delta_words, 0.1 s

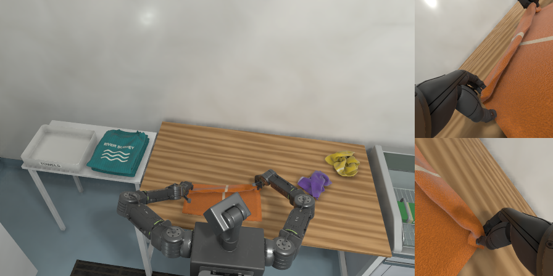R 343 1619 1172, 2 99 -13, -21 13 97, 0, tips 12 32 105, 18 43 106, 2 40 105, -11 38 102, -24 40 92. L -55 1616 1124, 7 98 16, -42 17 -89, 45, tips 12 -11 104, 18 -68 106, 4 -68 105, -11 -68 102, -23 -70 92. Base. Camera 1651, 2 72 69, 100 -3 0

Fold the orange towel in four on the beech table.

R right 0t505535481i497479489m503492495r500500500l500500500 L right 0 close 1t500500500i500506499m500493500r500492500l502500501 B500500500
